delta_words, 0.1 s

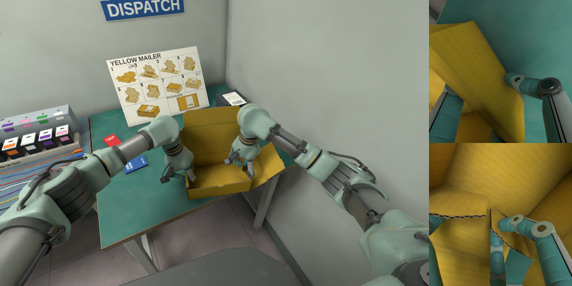R 103 586 494, -2 99 15, -26 -15 95, 41, tips 0 -71 147, 7 1 141, -6 -3 140. L -96 605 450, 19 98 3, -97 19 -18, 5, tips 0 14 145, 6 -7 141, -6 -7 142. Base. Head -18 44. Camera 1430, 0 69 72, 100 0 0

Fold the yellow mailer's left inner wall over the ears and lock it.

R left 1 down 4 away 2 tipnear 1 ccw 1 close 15t500500500i489497495m510502496 L near 1 ccw 1 close 5t500485492i490510491m511510491 B500500500
